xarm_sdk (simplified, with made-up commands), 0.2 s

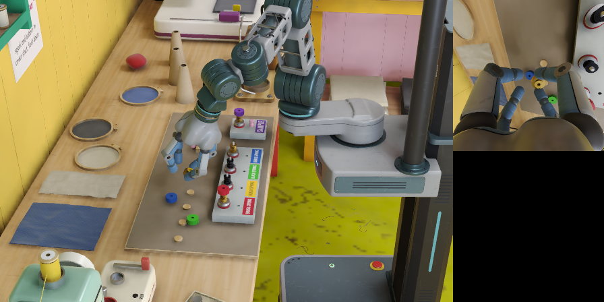R 517 295 100, 36 -9 -93, -47 84 -26, 37, tips 0 -26 156, 29 0 157, 0 30 157, -26 0 156. Base. Camera 366 1797 1096, 3 -84 -54, -100 -2 -1
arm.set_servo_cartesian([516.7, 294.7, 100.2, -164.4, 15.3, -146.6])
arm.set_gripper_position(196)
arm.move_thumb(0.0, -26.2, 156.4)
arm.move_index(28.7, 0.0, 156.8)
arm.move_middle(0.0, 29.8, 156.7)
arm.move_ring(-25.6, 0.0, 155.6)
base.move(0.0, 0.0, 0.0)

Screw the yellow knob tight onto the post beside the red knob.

arm.set_servo_cartesian([518.1, 334.1, 115.2, -154.8, 23.1, -143.4])
arm.set_gripper_position(114)
arm.move_thumb(0.0, -26.3, 156.4)
arm.move_index(24.5, 0.0, 155.4)
arm.move_middle(0.0, 25.4, 155.7)
arm.move_ring(-26.0, 0.0, 155.9)
base.move(-0.1, 0.0, 0.0)
